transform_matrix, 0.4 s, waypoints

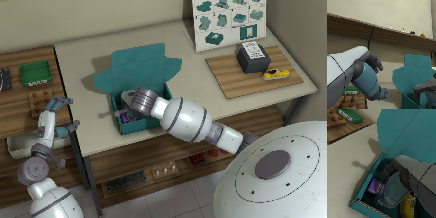R 795 56 834, 0 0 -100, 100 -2 0, 41, tips 22 25 153, 30 87 155, 6 88 154. L 753 288 995, 55 -72 -43, -70 -11 -71, 61, tips 21 -18 153, 30 -99 155, 6 -99 155. Base. Camera -12 283 1995, 54 -26 -80, -35 -94 7
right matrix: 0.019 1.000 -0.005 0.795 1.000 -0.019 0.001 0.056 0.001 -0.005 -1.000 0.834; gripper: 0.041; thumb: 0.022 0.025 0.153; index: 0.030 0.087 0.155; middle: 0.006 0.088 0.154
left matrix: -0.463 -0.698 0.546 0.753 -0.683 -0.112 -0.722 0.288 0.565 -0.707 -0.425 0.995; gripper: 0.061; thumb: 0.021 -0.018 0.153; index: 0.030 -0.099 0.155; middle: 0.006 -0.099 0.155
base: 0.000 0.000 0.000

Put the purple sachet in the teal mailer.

right matrix: 0.020 1.000 -0.002 0.797 1.000 -0.020 0.003 0.056 0.003 -0.002 -1.000 0.825; gripper: 0.028; thumb: 0.022 0.033 0.152; index: 0.030 0.081 0.154; middle: 0.006 0.086 0.154
left matrix: -0.464 -0.697 0.547 0.753 -0.683 -0.112 -0.722 0.288 0.565 -0.708 -0.424 0.995; index: 0.030 -0.100 0.155; middle: 0.005 -0.098 0.154
